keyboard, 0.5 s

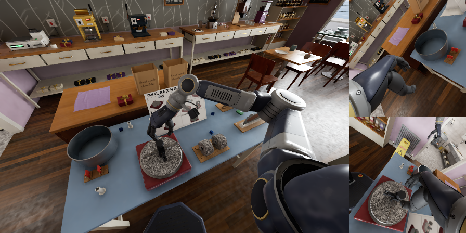R -51 417 280, 2 100 -6, -94 -1 -34, 44, tips 14 18 125, 24 76 125, 7 76 126, -10 40 66, -21 39 60. L -658 409 124, 1 100 -2, -4 -2 -100, 52, tips 15 -14 125, 24 -80 125, 6 -80 125, -10 -40 66, -22 -39 60. Base. Camera 693, 0 73 68, 100 0 0

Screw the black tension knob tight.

R> a15 f25 w6 i1 q20 j1 z3 thumb 0 -2 0 middle 0 2 0 L> x1
